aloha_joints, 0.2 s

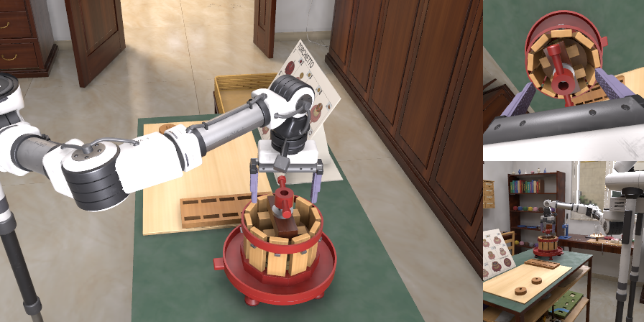R joints 49 100 -84 80 99 -98 -56, 819 -90 222, 0 -1 -100, -100 4 -1, 110. Torso joints 641. Base. Camera 679 -900 858, 5 83 -56, 100 -5 2
[0.861, 1.752, -1.461, 1.391, 1.722, -1.710, -0.982, 1.00, 0.641, 0.000, 0.000, 0.000]

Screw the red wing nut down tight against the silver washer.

[0.931, 1.750, -1.439, 1.467, 1.728, -1.718, -0.992, 1.00, 0.641, 0.000, 0.000, 0.000]
